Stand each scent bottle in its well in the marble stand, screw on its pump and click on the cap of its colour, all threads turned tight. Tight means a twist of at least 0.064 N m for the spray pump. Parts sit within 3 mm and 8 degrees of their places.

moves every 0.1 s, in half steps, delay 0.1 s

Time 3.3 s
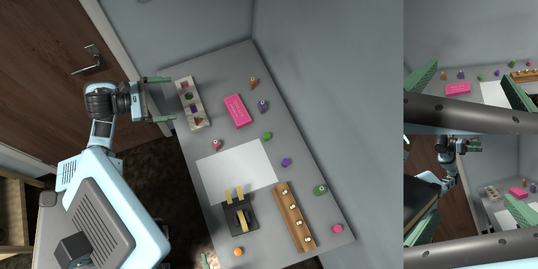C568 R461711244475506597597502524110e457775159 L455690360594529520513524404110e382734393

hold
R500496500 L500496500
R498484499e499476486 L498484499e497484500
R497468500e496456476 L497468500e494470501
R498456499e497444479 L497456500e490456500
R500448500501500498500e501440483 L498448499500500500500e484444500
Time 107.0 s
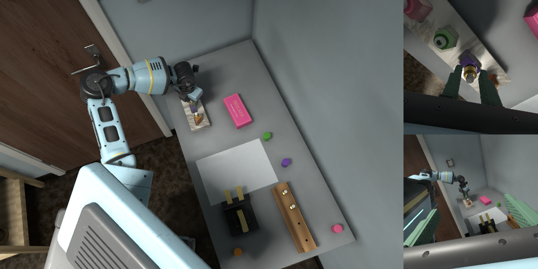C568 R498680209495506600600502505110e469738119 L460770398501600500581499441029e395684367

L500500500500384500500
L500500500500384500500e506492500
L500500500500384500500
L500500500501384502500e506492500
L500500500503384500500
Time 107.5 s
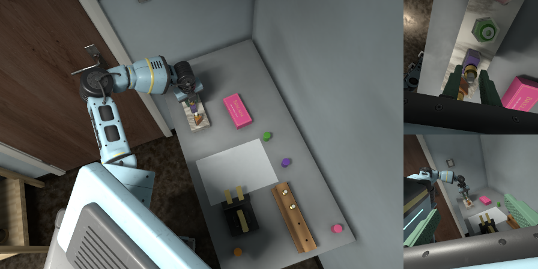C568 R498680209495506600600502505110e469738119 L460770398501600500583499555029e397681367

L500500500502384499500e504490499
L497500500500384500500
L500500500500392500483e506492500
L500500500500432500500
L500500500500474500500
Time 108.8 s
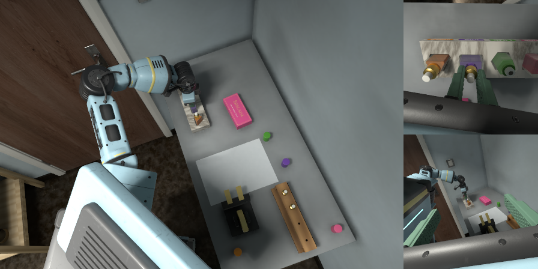C568 R498680209495506600600502505110e468738119 L460770398502600500495500600020e398678367

L500500500500614500500
L500500500500616500500e493514501
L500500500498616501500
L500500500498616501500e494512500
L500500500500618500500
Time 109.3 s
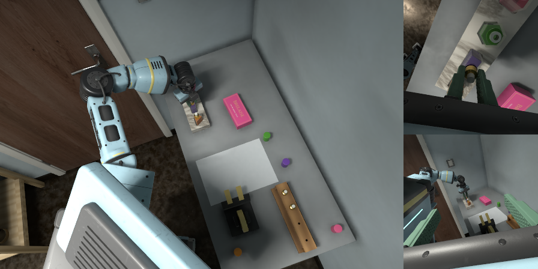C568 R498680209495506600600502505110e468737119 L460770398501600500586499551020e397681367

L502500499499618498500e494510500
L502500499499616498500
L501500502500616500500e494512500
L501500502500616500500
L500500500498616501500e494510500
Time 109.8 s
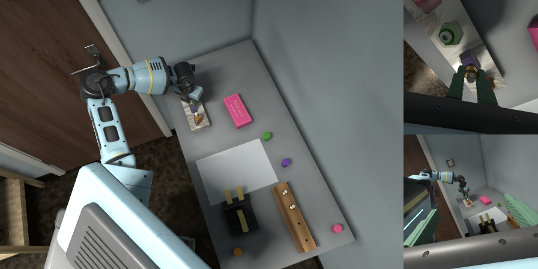C568 R498680209495506600600502505110e469738119 L460770398501600500590499456020e395683367

L500500500497618500500
L502500499499618498500e494508500
L502500499500616500490
L502500499500616500500e497508500
L500502500498616501500
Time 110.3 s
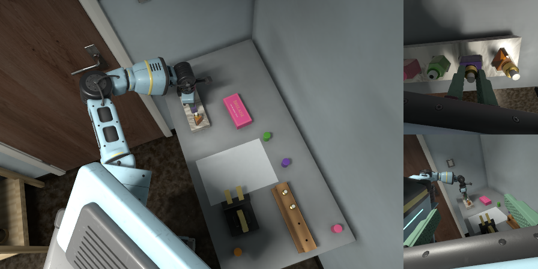C568 R498680209495506600600502505110e468737119 L460770398501600501489501401020e395685367

L500502500498616501500e497510500
L500502500498618501500
L500502500497618500500e497508500
L500502500497616500500
L500502500500616500500e497508500
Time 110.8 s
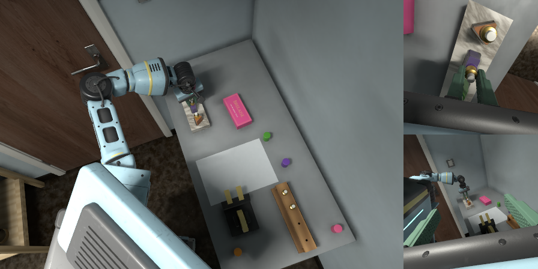C568 R498680209495506600600502505110e469738119 L460770398501600500406501465020e394687367

L502500499500618500500
L503500500500616500500e497508500
L501500502498616501500
L500500500497608500510e497506500
L500500500499566498509
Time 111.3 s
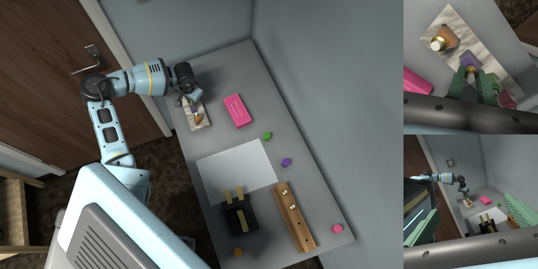C568 R498680209495506600600502505110e469738119 L460770398501600501420500560020e393689367

L500500500500512500500
L500502500501456502500
L500500500502412499500e500498500
L500500500502394499500
L500500500500392500500e500498500
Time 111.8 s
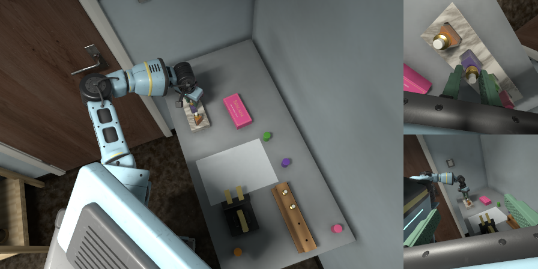C568 R498680209495506600600502505110e469738119 L460770398502600501412501547029e393689367

L500500500500392500500
L500500500502392499500e500496500
L500500500502392499500
L500500500500392500500e503496500
L500500500500392500500
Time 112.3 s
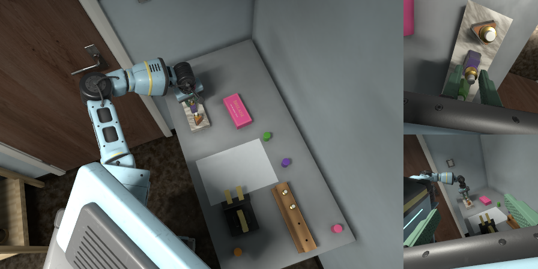C568 R498680209495506600600502505110e468737119 L460770398501600501414501448029e394687367

L500500500502392499500e503496500
L500500500502392499500
L500500500500392500500e503496500
L500500500500392500500
L500500500500392500500e500496500
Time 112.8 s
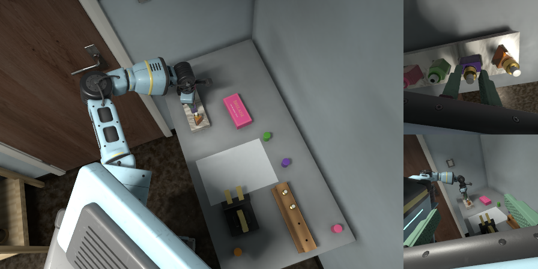C568 R498680209495506600600502505110e469738119 L460770398501600500500500400029e395686367

L499500498500392500500
L500500500503398500484e503496500
L500500500501436502500
L500500500500474500500
hold
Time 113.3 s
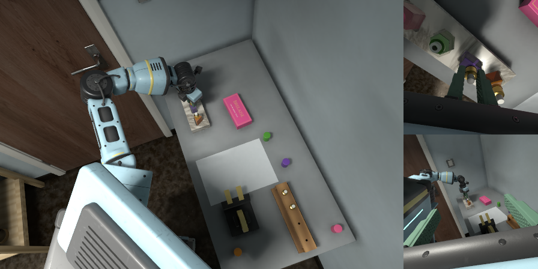C568 R498680209495506600600502505110e469738119 L460770398501600500572500431020e395685367

hold
L500500500500548500500
L500500500500594500490e497506500
L500500500498608501500
L500500500497610500500e494510500
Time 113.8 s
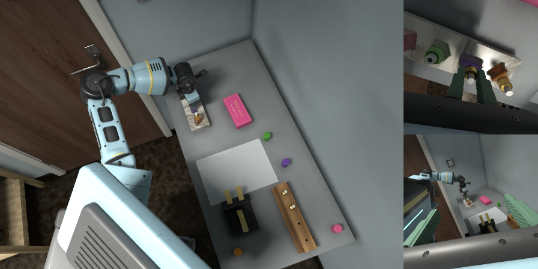C568 R498680209495506600600502505110e469738119 L460771398501600501536500407020e395685367

L500500500499612498500
L500500500500610500500e497506500
L502500499500610500500
L503500500500606500500e497508500
L501498502500584500500
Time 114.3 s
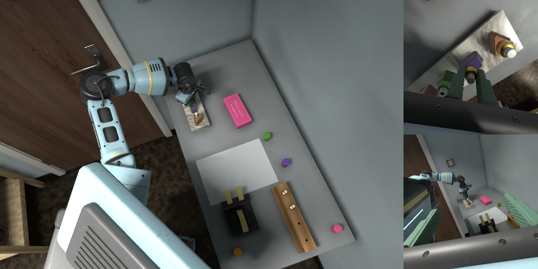C568 R498680209495506600600502505110e469738119 L460771398501600501445501416020e394686367

L500498500500562500500
L500500500500550500500e497504500
L500500500500548500500
L501500502499548498500
L503500500499548498500
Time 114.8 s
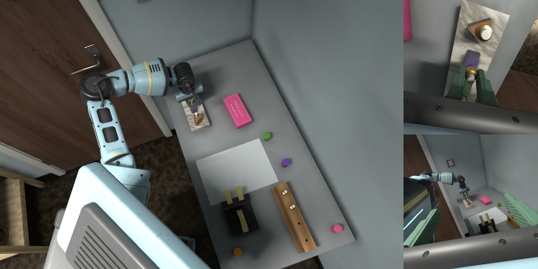C568 R498680209495506600600502505110e468737119 L459771398501600501405501468020e394687367

L503500500500548500500e497508500
L503500500500546500500
L502500499500534500500
L500500500500522500500
L500500500499518498500
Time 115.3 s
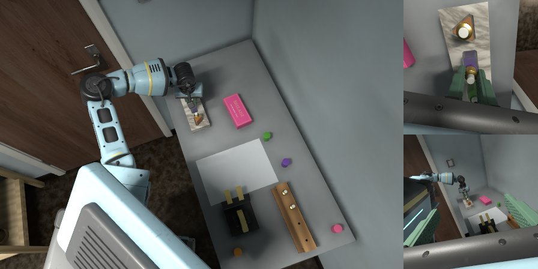C568 R498680209495506600600502505110e468738119 L460771398501600501400501506020e394688367

L500500500500496500500
hold
hold
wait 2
L500500500500500500510
hold
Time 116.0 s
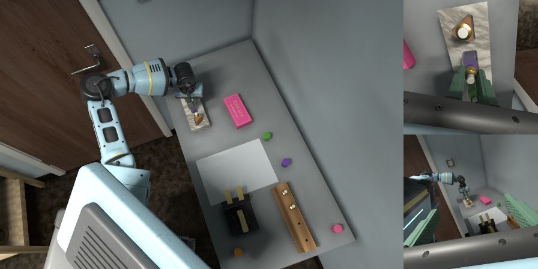C568 R498680209495506600600502505110e468738119 L460771398501600501400501506020e394688367

hold
hold
hold
hold
L500488500
L502476499
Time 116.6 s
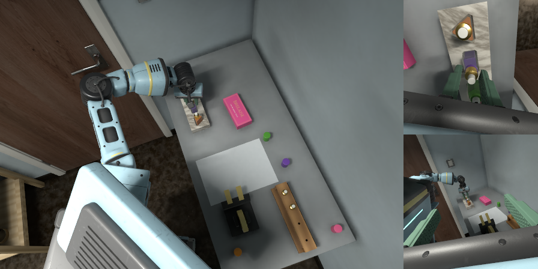C568 R498680209495506600600502505110e468738119 L460770398501600501400501506030e394688367

L508466491500496500500
L520460477500492500500e499496498
L538464459501486502500e508498503
L559474443501480502500e529500512
L580486433500474500500e551502519
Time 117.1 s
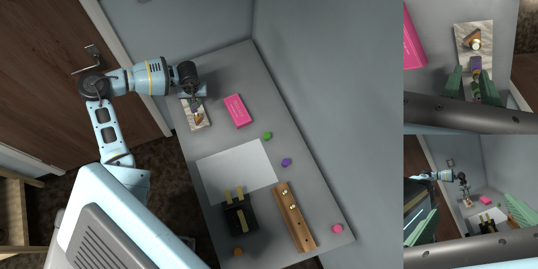C568 R498680209495506600600502505110e469738119 L464762392501600501400501500030e394686367

L596496427500470500503e572514525
L600500426500470500500e585520524
L603498427502470499503e589524521
L599500422502472499500
L594498416502472499504
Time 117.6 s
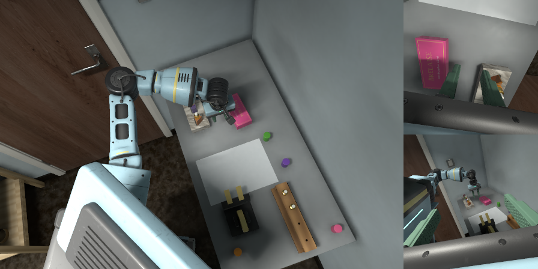C568 R498680209495506600600502505110e468737119 L492760370500600501404500471035e414690373

L586500410500472500500
L580500406499472498503
L574500402500472497500
L568500396502472499504
L562500391500472500500
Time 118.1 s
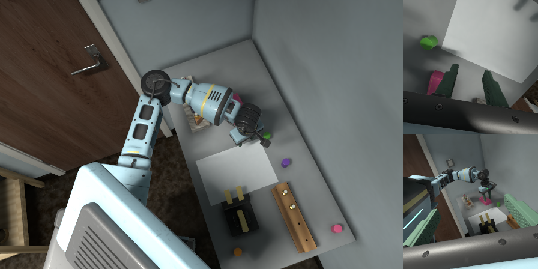C568 R498680209495506600600502505110e468737119 L515759344500600501415500447046e440698372

L556500388499470498500
L553502388500468497500e595518460
L556504391502468499500e596518452
L563506395502470499500
L568510399499470498503
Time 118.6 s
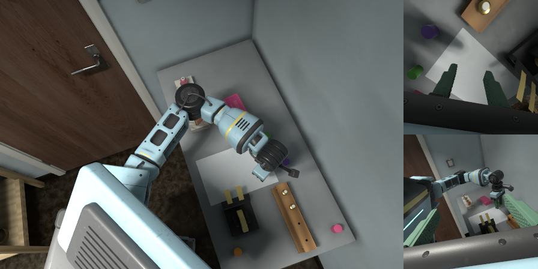C568 R498680209495506600600502505110e469738119 L531760313500600501434500425046e467705362

L570512407499472498500
L567510415499474498500
L559510428500478497500
L548508442500482497500
L533508461500488500500
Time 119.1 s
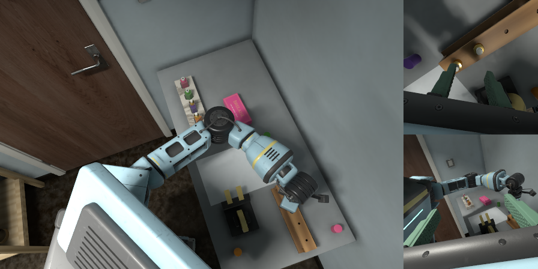C568 R498680209495506600600502505110e469738119 L548763290500600500454500411049e489710343

L520506477500494500500
L508502491
hold
hold
L501500502
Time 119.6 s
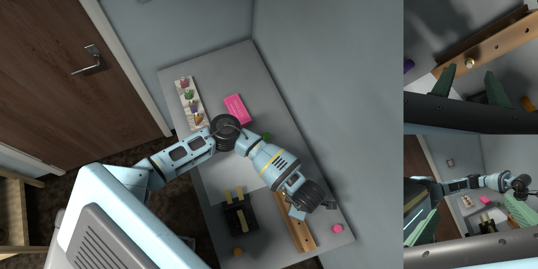C568 R498680209495506600600502505110e469738119 L552764285500600500458500409049e494711336

hold
L500502500500498500496
L500512500499498498500
L503526500499500498489
L504540502
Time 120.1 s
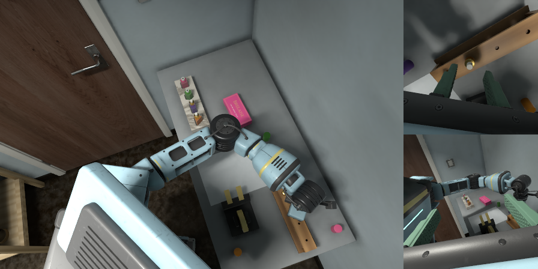C568 R498680209495506600600502505110e469738119 L552765285500600499459500409039e494711336

L503546500499500498500
L501540502
L501524502499500498474
L500510500
hold
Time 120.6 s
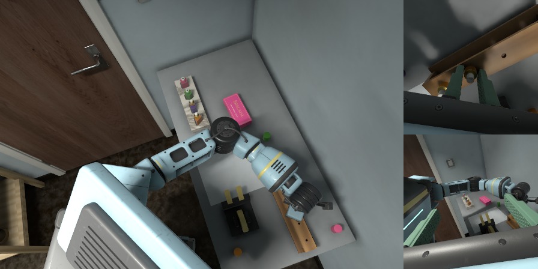C568 R498680209495506600600502505110e469738119 L553775286501600499459499409020e493716336

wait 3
L500490500500500500490
L500474500
L500450500e504472505
L498432501
L494420511500492500500
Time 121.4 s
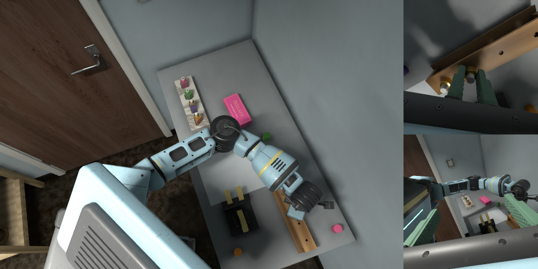C568 R498680209495506600600502505110e469738119 L553769286501600498459499409020e493713337

L483418523500480500500
L466430546500460500500
L448450569501442502500
L434472586501428502500
L427490595500418500500
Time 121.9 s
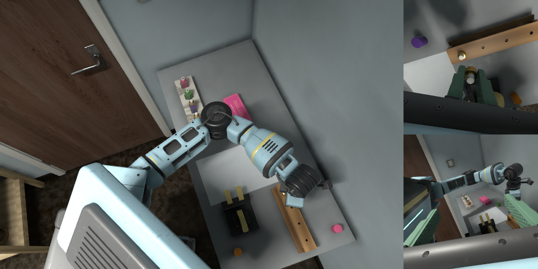C568 R498680209495506600600502505110e469738119 L545750295502600499486499401020e487705347

L425500600500414500500
L427504603500412500500
L433504606501412502500
L440504608501412502500
L442504611500414500500
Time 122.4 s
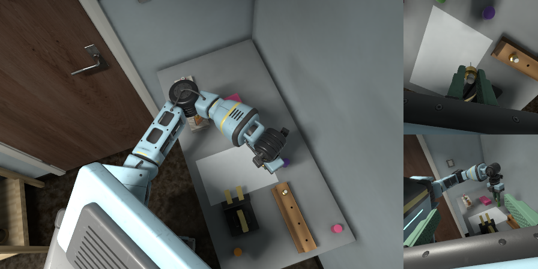C568 R498680209495506600600502505110e469738119 L526749323502600500563499422020e461702366

L441504612500416500500
L436504606501416502500
L430506603503418500500
L424504598503418500500e404476509
L417502593500418500500e401478501
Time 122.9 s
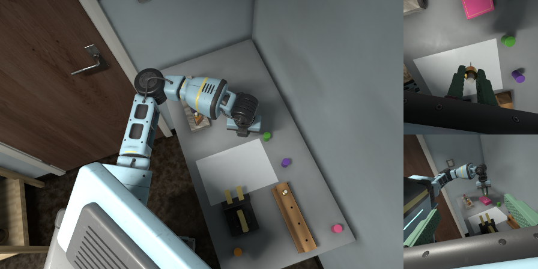C568 R498680209495506600600502505110e469738119 L509750354501600501600500492020e434695373

L412504587500418500500e405478495
L405506583501416502500e406480489
L406504581502414499500
L409504584502412499500
L413504589501414502500
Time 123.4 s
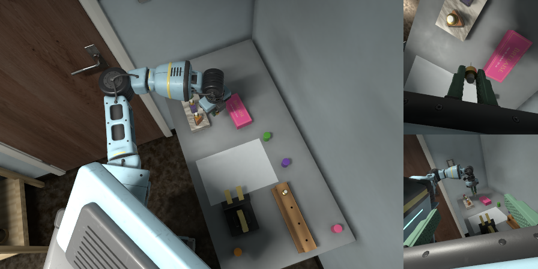C568 R498680209495506600600502505110e468737119 L484751378500600501575499567020e407689371

L421504592501416502500e454492484
L428508588500420500500e465500488
L435512583500426500500e477500491
L442514574503436500500e488500495
L453514562503448500500e493502498
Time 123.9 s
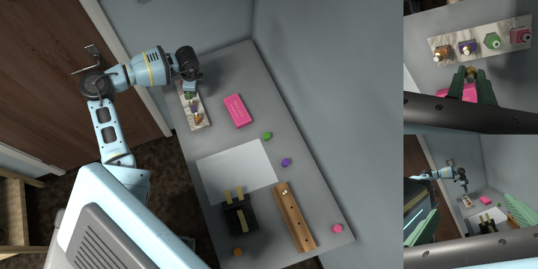C568 R498680209495506600600502505110e468737119 L462754403500600499505501600020e395686367

L469510543501464502500
L480508525501476502500
L491506511
L495500504
L500498500500500500500
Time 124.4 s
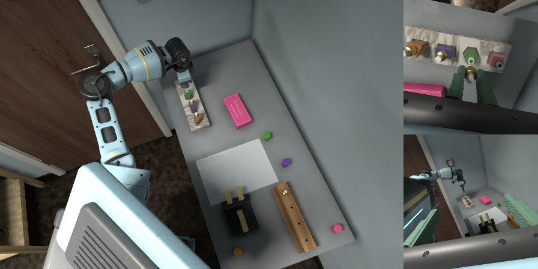C568 R498680209495506600600502505110e468737119 L454756413499600500474500596020e394686367

hold
hold
L500502500
L500506500500500497500
L500508500500500494500
L500510500
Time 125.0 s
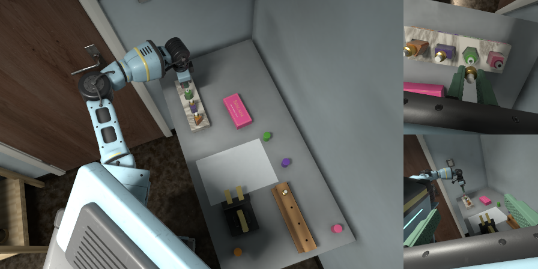C568 R498680209495506600600502505110e468737119 L454757413500600500473500596020e394687367

L500510500
L500512500
L500512500
L500510500
L500510500
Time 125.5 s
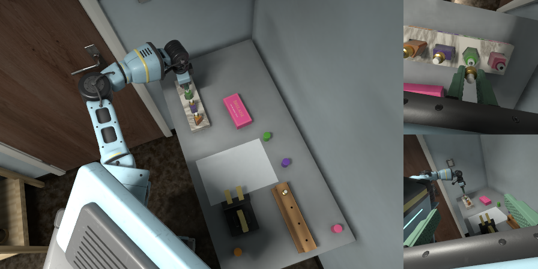C568 R498680209495506600600502505110e468737119 L454760413502600500474500596020e394687367

L500512500
L500512500
L500512500
L500510500
L500510500
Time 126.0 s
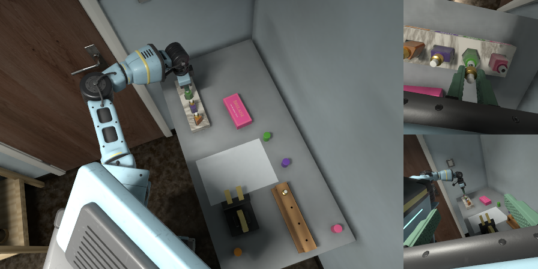C568 R498680209495506600600502505110e468737119 L454763413502600500473500596020e394688367

L500512500
L500512500e500510500
L500510500
L500510500
L500510500
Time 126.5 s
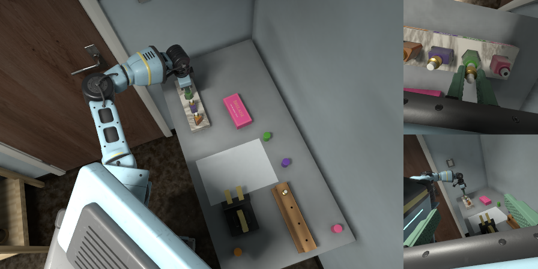C568 R498681209495506600600502505110e469738119 L454766413502600500473500596020e395689367

L500512500
L500510500
L500510500
L500510500
L500500500
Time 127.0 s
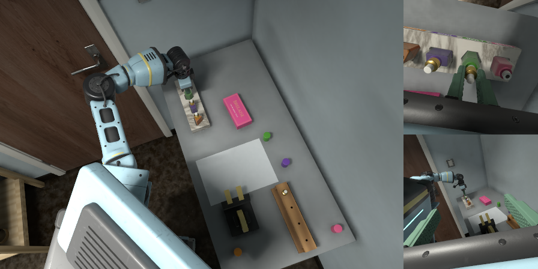C568 R498680209495506600600502505110e469738119 L454768413502600500473500596020e395690368

hold
hold
hold
hold
hold
L500500500500508500500
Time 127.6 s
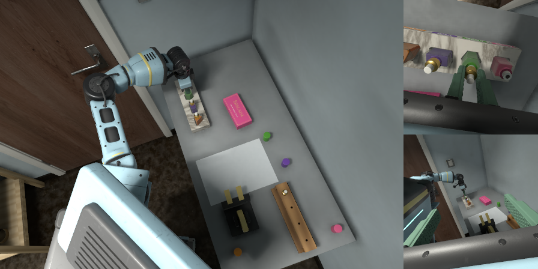C568 R498680209495506600600502505110e469738119 L454768413502600500473500596020e395690368

L500502500500538500500
L500502500500566500500
L500504500498576501500
L500502500497578500500
L500500500499580498500
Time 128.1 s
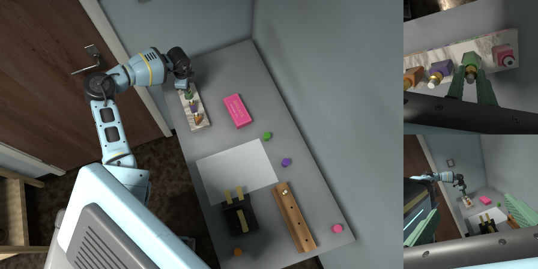C568 R498680209495506600600502505110e469738119 L454769413501600500515500599020e396689368

L500500500500580500500
L500500500500580500500
L500502500500580500500
L500502500500578500500
L500502500500578500500
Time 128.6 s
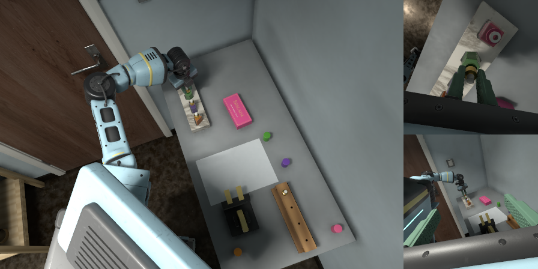C568 R498680209495506600600502505110e469738119 L454769413501600500583499555020e396689368

L500502500500580500500
L500502500500580500500
L502502499500580500500
L502502499500580500500
L502502499499580498500
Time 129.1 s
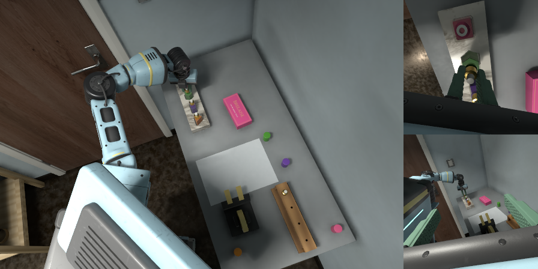C568 R498680209495506600600502505110e469738119 L454769413501600501599499483020e396688368

L500502500499578498500
L502502499499578498500
L502502499499580498500
L502502499498580501500
L502500499498580501500
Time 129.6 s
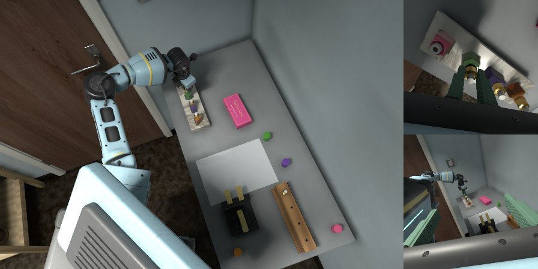C568 R498680209495506600600502505110e469738119 L454769413501600501566500425020e396688368

L502500499499580498500
L500500500499578498500
L500500500497578500500
L502500499497580500500
L502500499499580498500
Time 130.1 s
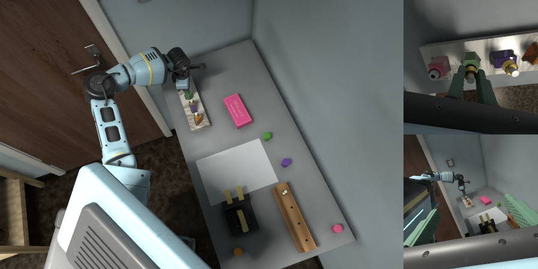C568 R498680209495506600600502505110e469738119 L454769413501600501497501400020e396688368

L502502499499580498500
L500502500500580500500
L500500500500578500500
L500500500498578501500
L500500500498580501500
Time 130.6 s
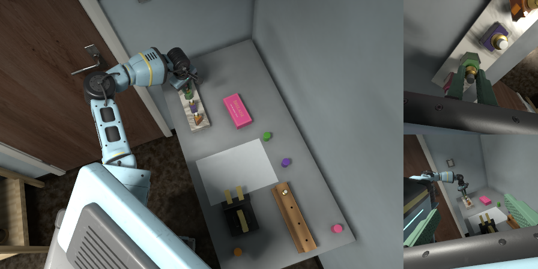C568 R498680209495506600600502505110e469738119 L454769413502600501424502435020e396688368

L502500499499580498500
L502502499499580498500
L500502500500580500500
L500500500500580500500
L502502499500578500500
